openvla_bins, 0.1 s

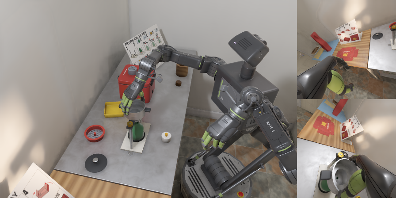R -67 42 1223, 1 77 63, -68 47 -57, 96, tips 15 -12 123, 21 110 121, 4 108 126, -12 104 123, -28 103 103. L 240 165 886, 0 77 64, 88 -30 37, 44, tips 15 -17 124, 23 -77 125, 6 -76 125, -10 -41 66, -22 -40 59. Base. Camera 1049, 0 -76 -65

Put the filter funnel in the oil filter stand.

128 128 128 128 128 128 242 128 128 128 128 128 128 128 128 128 128 128 128 128 128 128 128 128 128 128 128 128 119 128 128 128 128 128 128 128 128 128 128 128 128 128 128 128 128 128 128
